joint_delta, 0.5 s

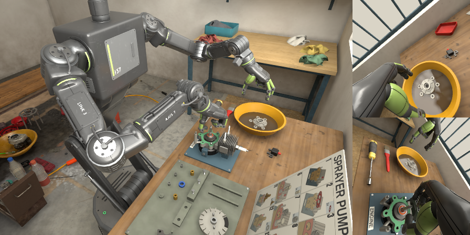R joints 60 24 -68 106 54 -70 19, 450 30 935, -1 0 -100, 57 82 -1, 21, tips 16 22 107, 17 72 108, 6 44 75, -10 40 66, -21 39 59. L joints 43 45 -32 104 38 -86 38, 546 289 971, 0 0 -100, -99 -10 0, 83, tips 15 2 124, 23 -96 125, 6 -96 125, -10 -40 66, -21 -39 60. Torso joints 449. Base. Camera 662 -599 1476, -40 69 -60, 87 49 -2

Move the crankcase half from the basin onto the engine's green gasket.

R500500500500500500500501t499499501i500500500m500500500r500500500l500500500 L535354451369250332813501t500500500i500500500m500500500r500500499l500500500 B500500500
